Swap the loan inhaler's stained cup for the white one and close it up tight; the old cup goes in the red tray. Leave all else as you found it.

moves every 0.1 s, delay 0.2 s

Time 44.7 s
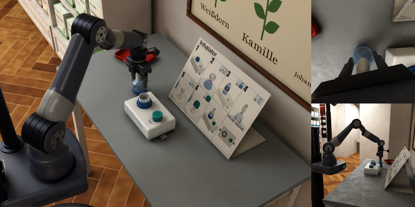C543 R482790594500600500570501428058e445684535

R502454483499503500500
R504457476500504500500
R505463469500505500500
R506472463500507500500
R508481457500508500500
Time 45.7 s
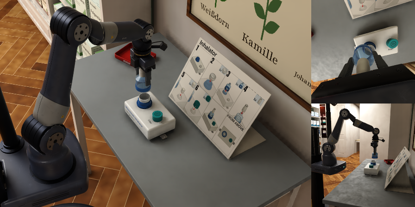C543 R488761562500600500554500416058e437663508

R501518495
R500513499
R500507499
hold
R499500499
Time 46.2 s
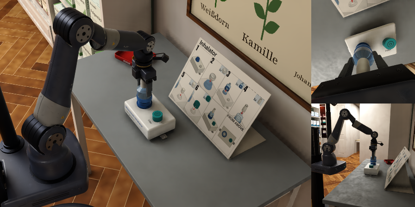C543 R489770557500600500552500415058e439663507

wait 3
R500500499
hold
R501502500
R500503500
R500504499
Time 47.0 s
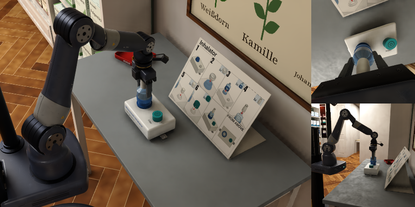C543 R489770557500600500552500415058e439663507

R500504499
R500504499
R500504499
R500504499
R500504499
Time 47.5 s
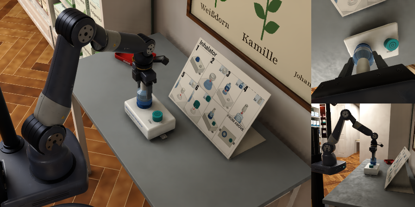C543 R489773557500600500552500415058e440664508

hold
hold
R500501500501512499500
R501501500501525499500
R500501500501538499500
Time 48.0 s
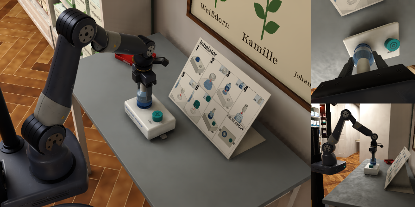C543 R489774557500600500552500415058e441664509

R500501500501549499500
R500501500501554500500
R500501500501555500500
R500501500501555499500
R501501501501555499500
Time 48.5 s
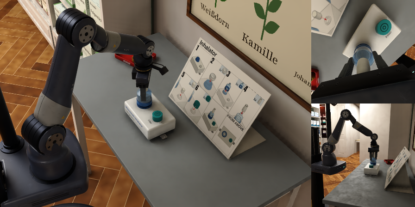C543 R489774557500600499480499402058e441664509

R501501501501555499500
R501501501501555499500
R501501501501555498500
R501501501501555498500
R502501501501556498500
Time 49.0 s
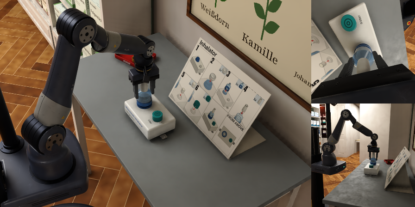C543 R488774557499600499406499467058e441665509

R502500501501555498500
R502500501500555498500
R502500501500555498500
R503500501500555498500
R503500501499555498500
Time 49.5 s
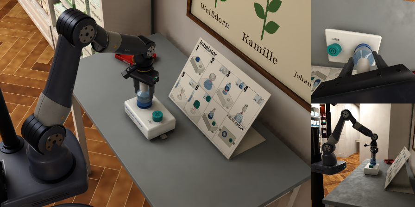C543 R488774557498600499424499564058e441665509

R503500501499555498500
R503500500499554498500
R503500500499555499500
R503500500499555499500
R503500500499555499500
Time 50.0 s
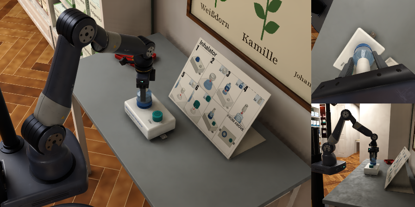C543 R488775557499600500516500599058e441665509

R502500500500555499500
R502500499500555499500
R502500499500555499500
R502499499500555499500
R502499499500553499500
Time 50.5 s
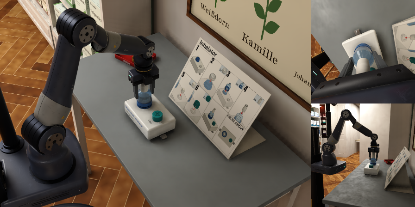C543 R488775557499600500593501536058e441665509

R502499499500543499500
R501499499500532499500
R501499499500518499500
hold
hold
